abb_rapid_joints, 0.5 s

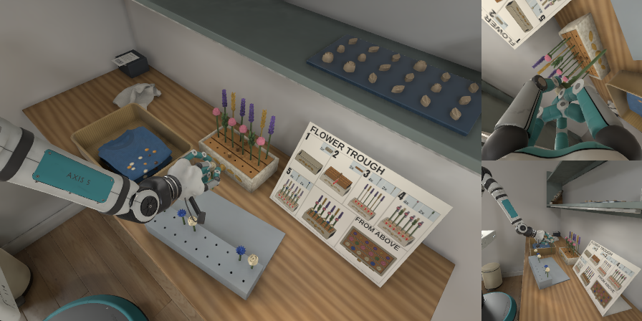R joints 21 23 126 -47 -40 -63, 672 -105 242, 88 16 -44, -17 99 3, 25, tips 0 -15 148, -11 3 116, 14 19 146, -14 19 146, 21 7 90. Torso joints 702. Base. Camera 379 -506 847, 46 46 -76, 72 -69 2
MoveAbsJ [20.6,22.9,126.1,-46.8,-39.5,-63.4], vmax, fine, tool0;
g_MoveTo 25.3;
Set_thumb [0.0,-14.6,148.4];
Set_index [-10.8,3.4,115.8];
Set_middle [13.9,19.3,146.0];
Set_ring [-13.7,19.2,145.8];
Set_little [20.6,6.6,90.3];
Set_torso [701.9];
Set_base [0.0,0.0,0.0];

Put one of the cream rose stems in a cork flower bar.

MoveAbsJ [6.0,26.7,117.1,-29.2,-30.2,-69.5], vmax, fine, tool0;
g_MoveTo 10.6;
Set_thumb [0.0,-9.1,145.9];
Set_index [-12.9,4.2,111.6];
Set_middle [11.3,15.7,144.1];
Set_ring [-11.2,15.5,143.9];
Set_little [20.0,6.9,93.6];
Set_base [0.2,0.0,0.0];
